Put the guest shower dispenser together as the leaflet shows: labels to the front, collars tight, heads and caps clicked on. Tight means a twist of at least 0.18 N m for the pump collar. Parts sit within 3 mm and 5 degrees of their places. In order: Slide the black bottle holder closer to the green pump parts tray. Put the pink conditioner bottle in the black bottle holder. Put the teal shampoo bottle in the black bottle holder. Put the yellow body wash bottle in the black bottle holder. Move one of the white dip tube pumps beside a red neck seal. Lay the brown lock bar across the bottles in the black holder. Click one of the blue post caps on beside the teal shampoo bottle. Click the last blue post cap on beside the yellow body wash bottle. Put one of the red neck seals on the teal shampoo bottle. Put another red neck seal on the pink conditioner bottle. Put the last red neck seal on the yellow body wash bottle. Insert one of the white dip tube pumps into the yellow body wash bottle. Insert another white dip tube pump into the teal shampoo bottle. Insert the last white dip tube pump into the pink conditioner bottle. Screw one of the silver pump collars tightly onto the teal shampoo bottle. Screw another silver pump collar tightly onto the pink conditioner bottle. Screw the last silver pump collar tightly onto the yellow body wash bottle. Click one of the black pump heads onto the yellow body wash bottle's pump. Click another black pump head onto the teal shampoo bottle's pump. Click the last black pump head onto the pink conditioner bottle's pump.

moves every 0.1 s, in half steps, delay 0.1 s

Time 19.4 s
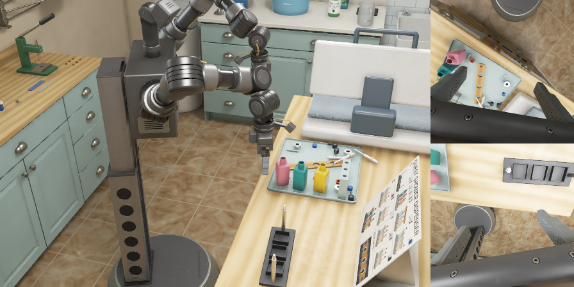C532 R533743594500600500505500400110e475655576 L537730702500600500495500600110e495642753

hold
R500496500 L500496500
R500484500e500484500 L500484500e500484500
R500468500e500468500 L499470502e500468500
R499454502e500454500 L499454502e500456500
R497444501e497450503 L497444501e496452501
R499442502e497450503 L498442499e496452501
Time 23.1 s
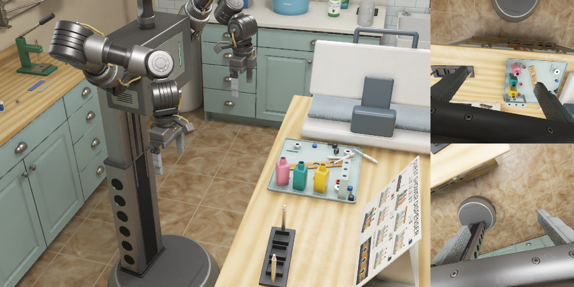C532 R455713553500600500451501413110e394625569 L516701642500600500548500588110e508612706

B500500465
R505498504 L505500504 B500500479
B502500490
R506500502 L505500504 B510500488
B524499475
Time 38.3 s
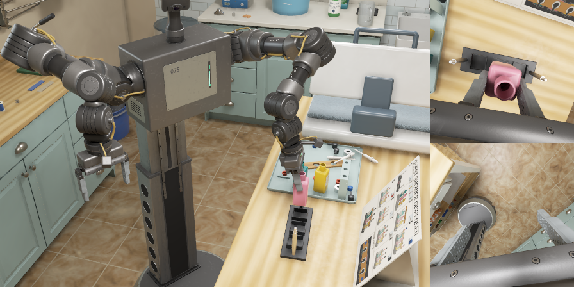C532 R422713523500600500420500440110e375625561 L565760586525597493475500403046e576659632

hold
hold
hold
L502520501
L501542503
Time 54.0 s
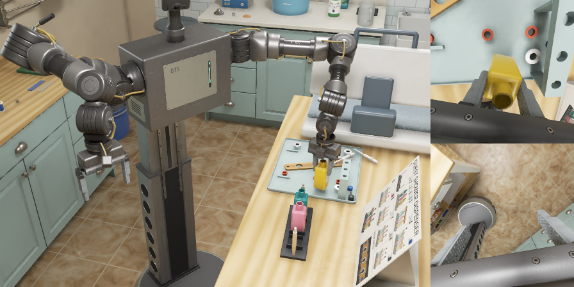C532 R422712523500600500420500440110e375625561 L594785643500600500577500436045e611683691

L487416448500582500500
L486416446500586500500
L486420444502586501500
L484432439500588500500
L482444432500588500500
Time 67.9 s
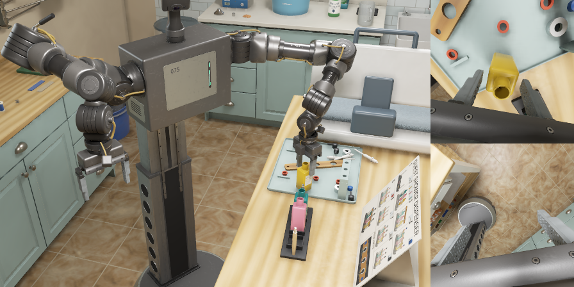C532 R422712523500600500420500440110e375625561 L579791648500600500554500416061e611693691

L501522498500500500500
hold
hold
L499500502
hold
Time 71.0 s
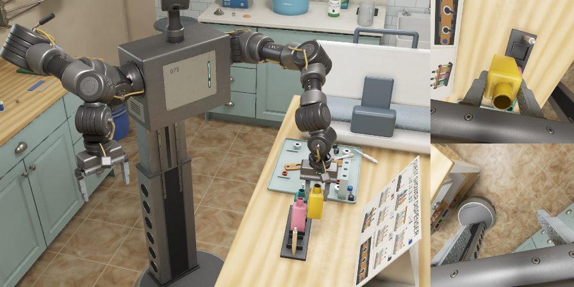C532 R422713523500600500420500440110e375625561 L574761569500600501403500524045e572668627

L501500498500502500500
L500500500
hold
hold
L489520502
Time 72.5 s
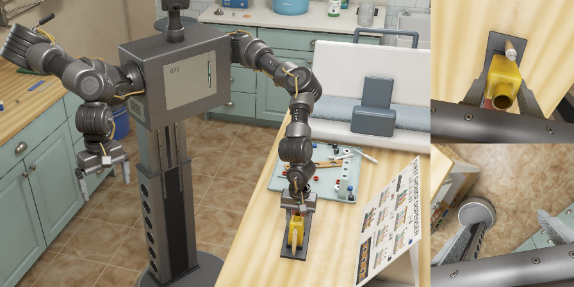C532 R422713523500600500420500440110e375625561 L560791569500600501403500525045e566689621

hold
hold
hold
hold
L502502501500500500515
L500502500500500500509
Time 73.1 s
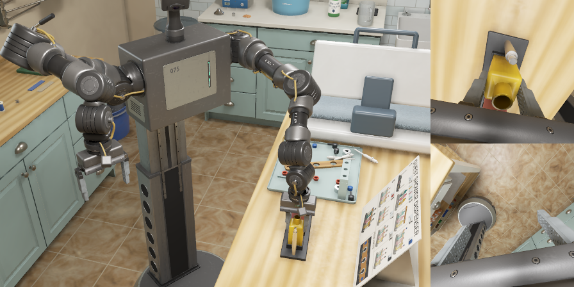C532 R422713523500600500420500440110e375625561 L560792569500600501403500525048e566690621

hold
L500500500
hold
hold
L500488500
L500468500
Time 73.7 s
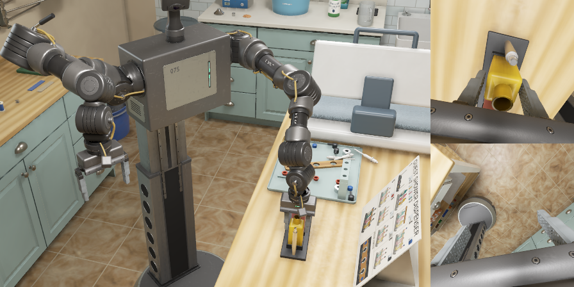C532 R422713523500600500420500440110e375625561 L560792569500600501403500525054e566690621

L502446501
L500434500
L501438503500494500505
L502448507500486500500
L505468517500468500500
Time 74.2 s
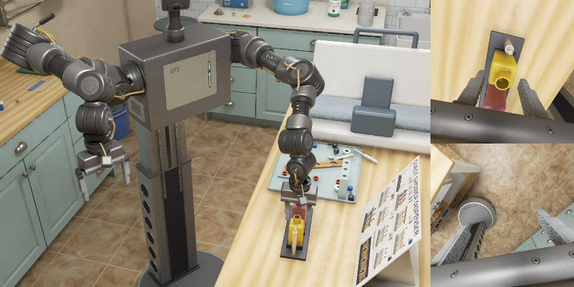C532 R422713523500600500420500440110e375625561 L560779569500600501403500522058e569679623

L506484525500446500497
L509498535500428500500
L510502538500420500500
L510500538500418500500
L508500537500416500500
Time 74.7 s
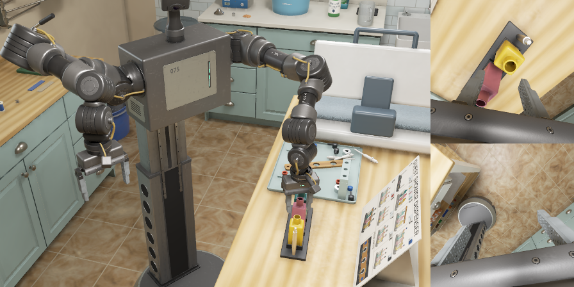C532 R422713523500600500420500440110e375625561 L562776576500600500405500470056e579681630

L508500537500418500500
L508500537500418500500e530498528
L510500538500418500500e528492527
L508500537500420500500e528500527
L506504532500432500500e525514524
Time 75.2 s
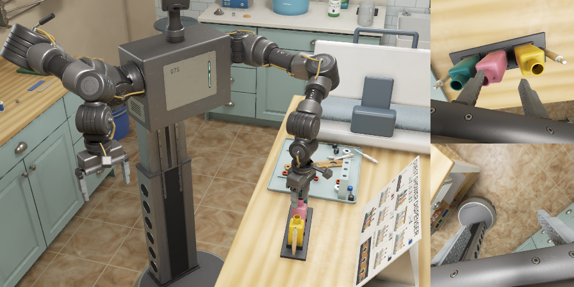C532 R422713523500600500420500440110e375625561 L564776586500600500454500411056e586682638

L505512521500454500500e516516514
L504518512502474501500
L501524504
L499524502
L500518500500500500500
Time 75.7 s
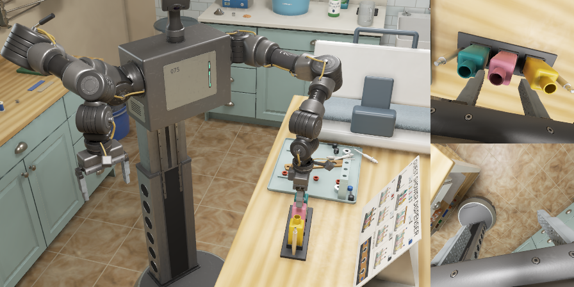C532 R422713523500600500420500440110e375625561 L565780589500600500475500403056e588687639

L500510500
hold
hold
hold
hold
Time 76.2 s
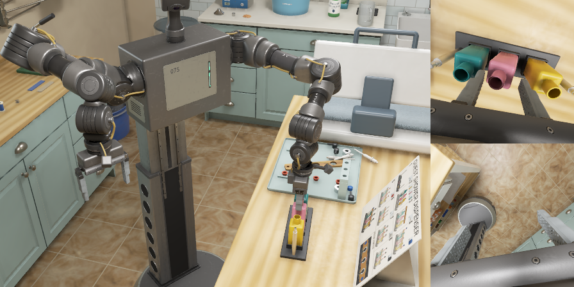C532 R422713523500600500420500440110e375625561 L565782589500600500476500403056e588687639

L499500497500500500488
L500500494500500500478
L499500491
L497500490500500500473
L497500490
L498500493500500500497
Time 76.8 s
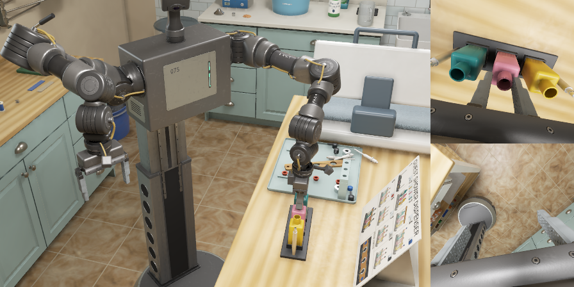C532 R422713523500600500420500440110e375625561 L565782588500600500476500403027e587688638

L499500496
L499500497
hold
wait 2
L500500500500500500509
hold
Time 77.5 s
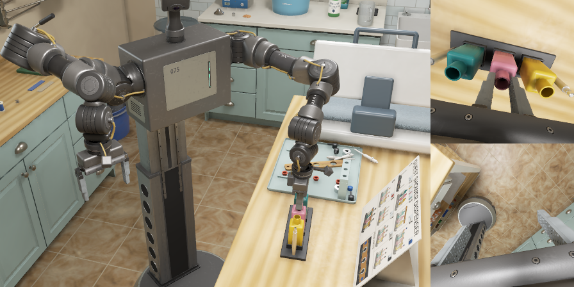C532 R422713523500600500420500440110e375625561 L564782587500600501476500403024e586688637

hold
hold
L500488500
L500470500e504474501
Re500500500 L504460506497498501500e507458509
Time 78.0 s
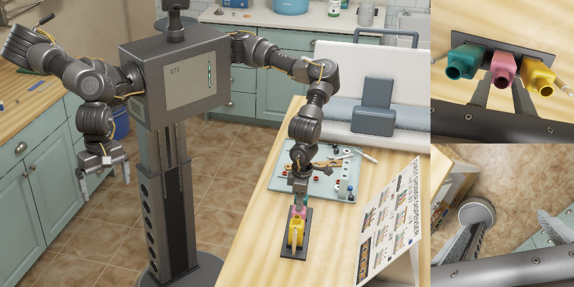C532 R422713523500600500420500440110e375625561 L564779586500600500476500403033e586686637

L510470520499494502500e517462519
L524480545501488503500
L542496579502482505500
L558498599500478506500
L566502613500474506500
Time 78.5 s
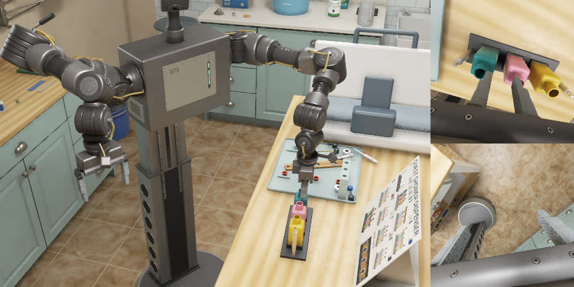C532 R422713522500600500420500440110e375625561 L573775602497600500489499401033e597681651

L565506619502472507488
L564506619502472507500e553502623
L564508619500474506500e544502631
L562510616500474506500e538504635
L564514617500472506500e524510634
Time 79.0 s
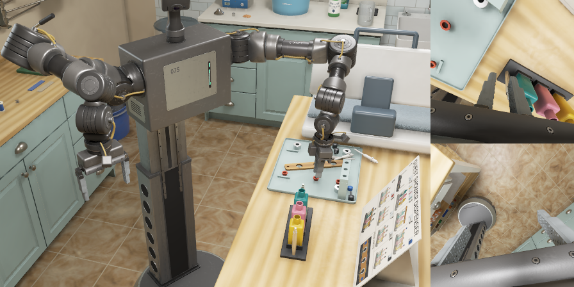C532 R422713523500600500420500440110e375625561 L588777629492600498510499401021e610682683

L565516615500472506500
L566518617500474506500
L563520614500474506500
L564522612498474506500
L564526612498472506500
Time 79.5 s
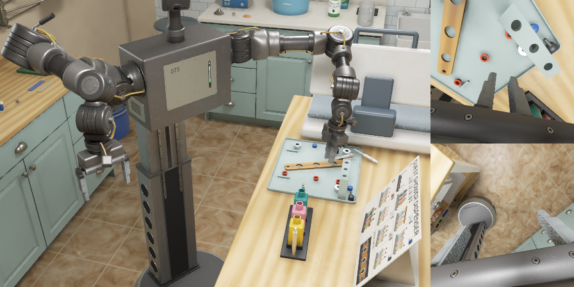C532 R422713523500600500420500440110e375625561 L604781658487599495533500406021e611685716

L562526612498472506500
L562528612499472504500
L562528610499474504500
L559526602497476503500
L545524580497482503500
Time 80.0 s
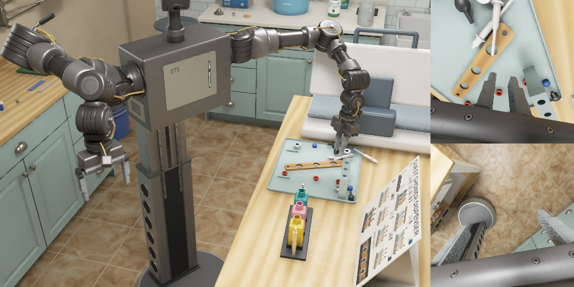C532 R422712523500600500420500440110e375625561 L620788685484598490554500416021e605688738

L524522545499488502500
L508520518
L503514503500498500500
L501510503e501498498
Le501496498
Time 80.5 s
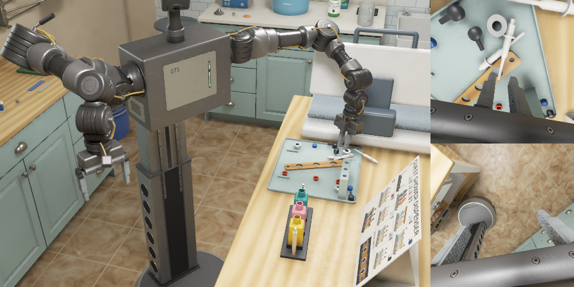C532 R422713522500600500420500440110e375625561 L623793691484598488559500419021e604689740

hold
hold
hold
L495518496500500500495
L491536495
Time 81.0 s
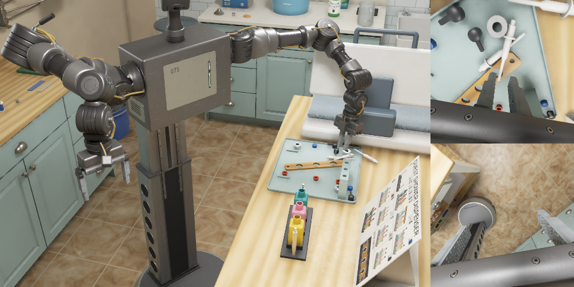C532 R422713523500600500420500440110e375625561 L623794691484598488559500419021e604689740

L489546496
L492540497
L493536495
L495530496
L494518498499500502500
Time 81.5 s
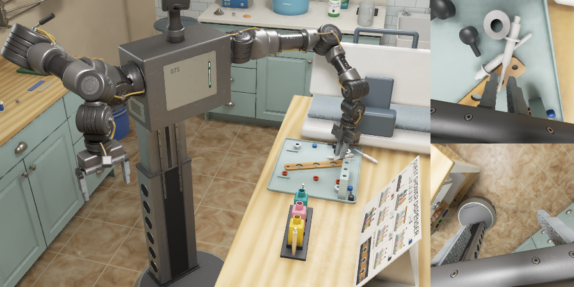C532 R422712523500600500420500440110e375625561 L621804690484598488559500419016e606693735

L498506499
hold
L500500500500500500484
hold
hold
hold
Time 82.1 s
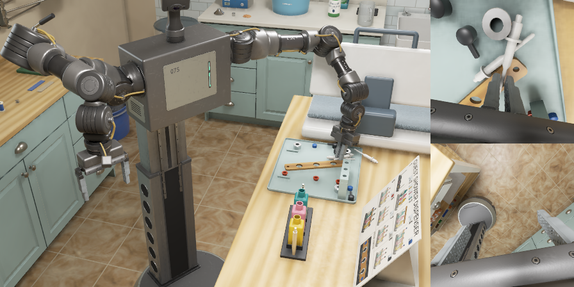C532 R422713523500600500420500440110e375625561 L621805690483598488559500419005e606693735

hold
hold
hold
hold
L495484496501502498500
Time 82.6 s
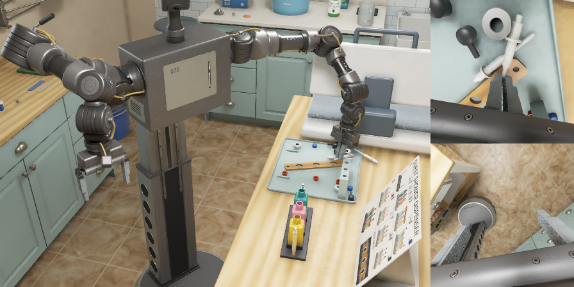C532 R422713523500600500420500440110e375625561 L621805690483598488559500419004e606693735

L484474490501508496500
L455476471503522492500
L423490449506540489500e511494470
L400500430507552486500e521502437
L390504422508558484500e525506413
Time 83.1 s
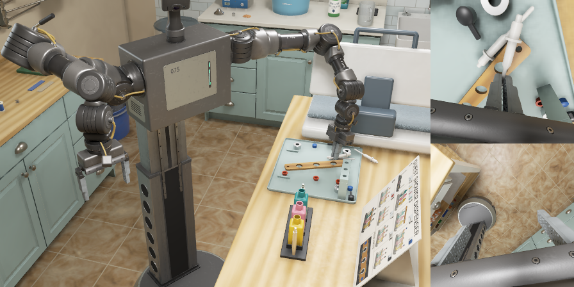C532 R422712523500600500420500440110e375625561 L610801683487599493542499409004e608692731

L385504418506558483500e524516398
L385502418502560484500e517522376
L384504420500560483500e511524357
L390502422500558483500e501526343
L412502436498544487500
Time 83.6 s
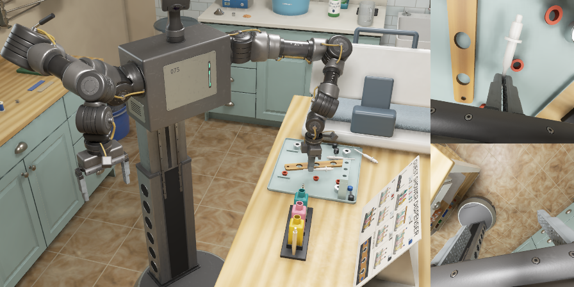C532 R422712523500600500420500440110e375625561 L582802663501600499492500400005e611697699

L442502456499530491500
L465502474498518495500
L479500486499512497500
L491500495
hold
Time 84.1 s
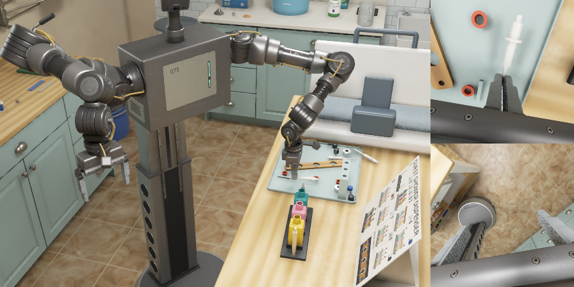C532 R422713523500600500420500440110e375625561 L570802654507600498471500404005e609700684

hold
hold
L500520500
L500538500
L499542502
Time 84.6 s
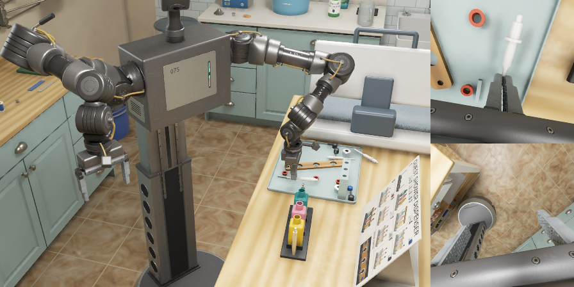C532 R422713523500600500420500440110e375625561 L569805654507600498471500404005e608703684

L500528500498500499500
L502514501
L500506500
hold
hold
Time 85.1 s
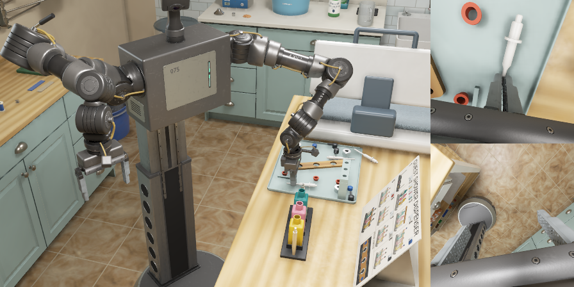C532 R422713523500600500420500440110e375625561 L570809654508600497470500404005e608706684

hold
L500502500
L500500500500500500514
L500500500500500500513
hold
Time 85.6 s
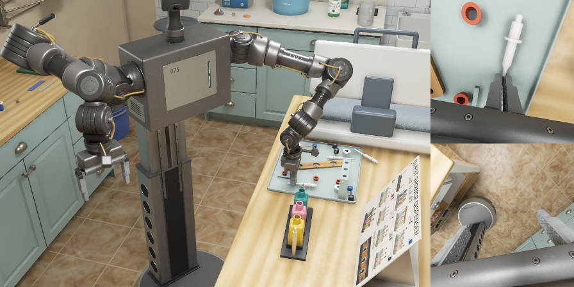C532 R422713523500600500420500440110e375625561 L570809654507600497470500404011e608706684

hold
L500496500
L501484503
L504468506500498500538
L520464522502492501500
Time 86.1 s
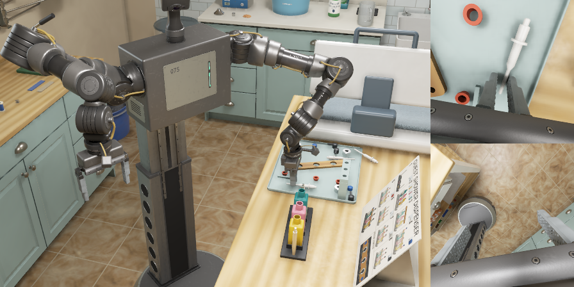C532 R422713523500600500420500440110e375625561 L570806655507600497471500404023e608704685

L538466543501484503500e517460566
L558472568501476504500
L571472585500472506500
L579474594502470507500
L579472592502468507500
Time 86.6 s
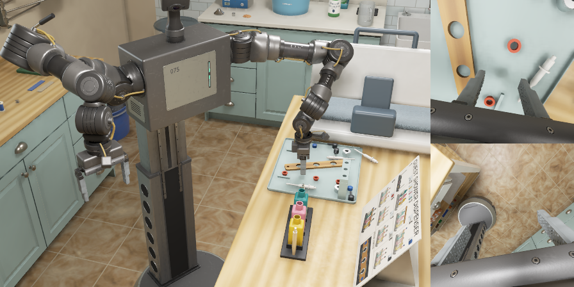C532 R422712523500600500420500440110e375625561 L586798673503600500493500400056e611694713

L570474583500470506500
L558480568501476504500
L537494545501484503500
L520508522
L508514507500498500500
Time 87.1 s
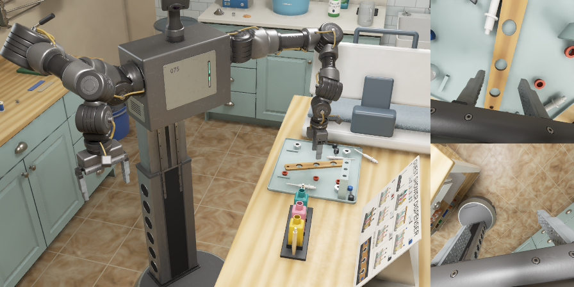C532 R422712523500600500420500440110e375625561 L597796686500600500508500400056e606690734

L504512501500498500500
hold
hold
L499500502
hold
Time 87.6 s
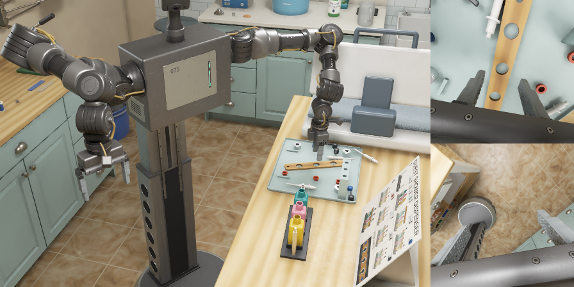C532 R422713523500600500420500440110e375625561 L597797686500600500509500400056e606691734

hold
L500520500
L500538500
L500548500
L501542498
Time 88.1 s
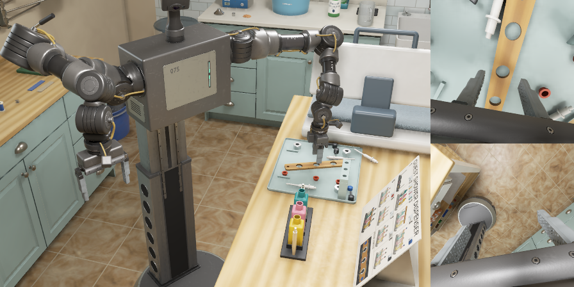C532 R422713523500600500420500440110e375625561 L597803686500600500509500400056e607693732

L501536498
L500530500
L500518500
L500506500
hold
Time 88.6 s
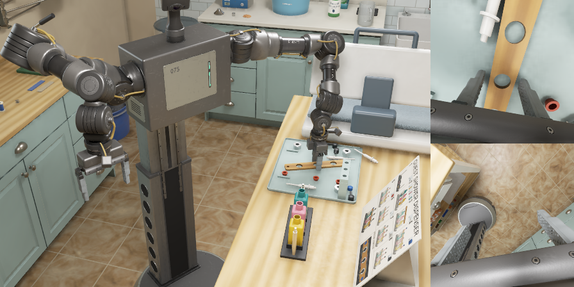C532 R422713523500600500420500440110e375625561 L597810686500600500509500400056e608696729

L500500500500500500473
L500500500
hold
hold
hold
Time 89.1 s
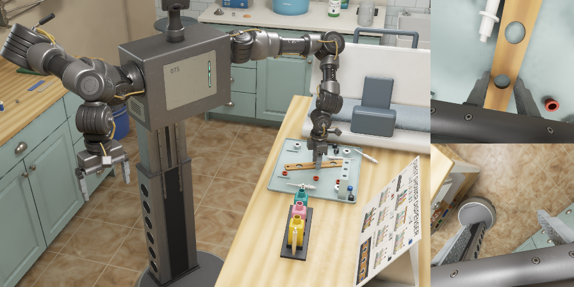C532 R422713523500600500420500440110e375625561 L597810686500600500509500400039e608696729

hold
L497484497500498500500
L493466489500496500500
L480448467500486500500
L463440442500474500500
L450432420500464500500
L446428408502460501500
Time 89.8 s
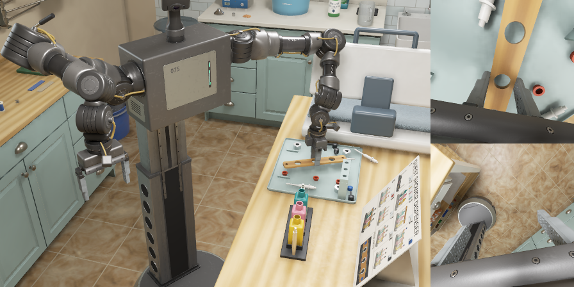C532 R422712523500600500420500440110e375625561 L591797676500600499525499403039e609693723

L445426404502458501500
L445428404502458501500e514466380
L451434401500456500500
L463444397500458500500
L474456389499458502500
